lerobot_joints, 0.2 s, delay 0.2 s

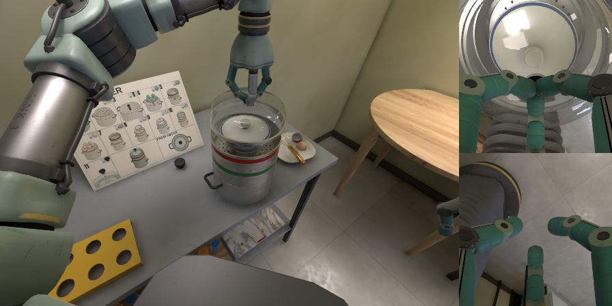R joints 127 71 -113 128 -111 114 -52, 349 -346 217, 0 0 -100, -36 -93 0, 30, tips 0 -23 146, 20 12 146, -20 12 146. L joints 111 17 -88 73 -119 129 -32, 543 80 317, 0 0 -100, 72 -69 -1, 0, tips 0 8 132, 6 -4 132, -8 -4 133. Torso joints 381. Base. Head 14 44. Camera 106 18 570, 69 17 -70, 24 -97 0
{"right_j1.pos": 126.9, "right_j2.pos": 71.2, "right_j3.pos": -112.7, "right_j4.pos": 128.1, "right_j5.pos": -111.2, "right_j6.pos": 113.9, "right_j7.pos": -51.6, "right_grip.pos": 21, "right_thumb_x.pos": 0.0, "right_thumb_y.pos": -23.5, "right_thumb_z.pos": 146.4, "right_index_x.pos": 19.5, "right_index_y.pos": 11.8, "right_index_z.pos": 146.3, "right_middle_x.pos": -20.1, "right_middle_y.pos": 11.6, "right_middle_z.pos": 146.5, "left_j1.pos": 110.9, "left_j2.pos": 17.1, "left_j3.pos": -88.3, "left_j4.pos": 73.4, "left_j5.pos": -119.4, "left_j6.pos": 129.4, "left_j7.pos": -31.9, "left_grip.pos": 0, "left_thumb_x.pos": 0.0, "left_thumb_y.pos": 8.0, "left_thumb_z.pos": 132.2, "left_index_x.pos": 6.1, "left_index_y.pos": -4.2, "left_index_z.pos": 131.5, "left_middle_x.pos": -7.6, "left_middle_y.pos": -4.1, "left_middle_z.pos": 132.6, "t1.pos": 381.5, "forward.pos": 0.0, "left.pos": 0.0, "turn_left.pos": 0.0, "pan.pos": 13.9, "tilt.pos": 44.0}

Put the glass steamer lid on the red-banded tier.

{"right_j1.pos": 127.0, "right_j2.pos": 71.3, "right_j3.pos": -112.7, "right_j4.pos": 128.2, "right_j5.pos": -111.2, "right_j6.pos": 113.9, "right_j7.pos": -51.6, "right_grip.pos": 21, "right_thumb_x.pos": 0.0, "right_thumb_y.pos": -23.6, "right_thumb_z.pos": 146.1, "right_index_x.pos": 19.6, "right_index_y.pos": 11.9, "right_index_z.pos": 146.2, "right_middle_x.pos": -20.0, "right_middle_y.pos": 12.0, "right_middle_z.pos": 146.8, "left_j1.pos": 106.2, "left_j2.pos": 18.5, "left_j3.pos": -87.5, "left_j4.pos": 77.7, "left_j5.pos": -120.6, "left_j6.pos": 125.6, "left_j7.pos": -27.1, "left_grip.pos": 6, "left_thumb_x.pos": 0.0, "left_thumb_y.pos": -7.9, "left_thumb_z.pos": 119.1, "left_index_x.pos": -12.4, "left_index_y.pos": 7.0, "left_index_z.pos": 112.5, "left_middle_x.pos": 11.6, "left_middle_y.pos": 10.7, "left_middle_z.pos": 112.5, "t1.pos": 381.5, "forward.pos": 0.0, "left.pos": 0.0, "turn_left.pos": 0.0, "pan.pos": 14.0, "tilt.pos": 44.0}
